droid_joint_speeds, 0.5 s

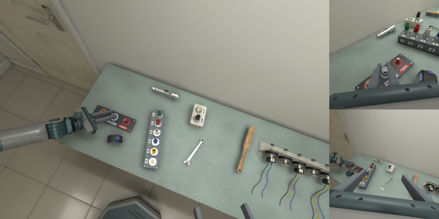R joints 63 39 -34 144 -121 90 51, 549 -99 1169, 68 54 -50, 57 -82 -10, 128. L joints 72 80 -101 108 -139 15 42, 635 455 857, 74 -28 -61, -35 -94 0, 19. Torso joints 696. Base. Camera 537 110 1656, 32 15 -93, 55 -83 5

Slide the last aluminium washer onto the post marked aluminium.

[0.00, 0.00, 0.00, 0.00, 0.00, 0.00, 0.00, 0.00, -0.16, -0.03, 0.10, -0.05, -0.18, -0.04, 0.15, 0.87, 0.000, 0.000, 0.000, 0.000]
